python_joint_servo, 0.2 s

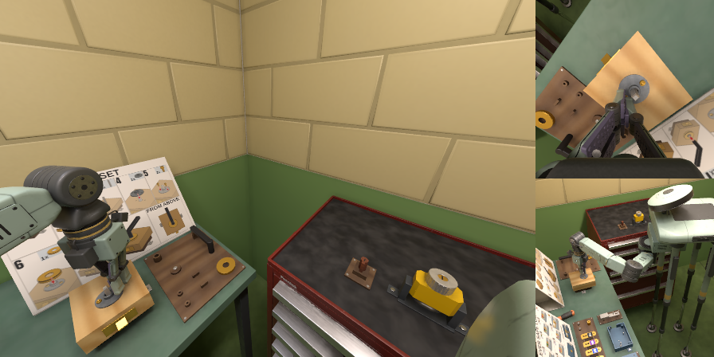R joints -71 113 74 109 63 96 -14, 647 74 91, 0 -1 -100, 50 87 0, 0. Torso joints 619. Base. Camera 231 -53 475, 75 -51 -42, -57 -82 0
arm.servo_j([-1.232, 1.974, 1.294, 1.906, 1.093, 1.675, -0.237])
arm.gripper.move(0.000)
torso.move(0.619)
base.move(0.000, 0.000, 0.000)

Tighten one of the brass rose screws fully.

arm.servo_j([-1.234, 1.980, 1.290, 1.907, 1.095, 1.677, -0.237])
arm.gripper.move(0.014)
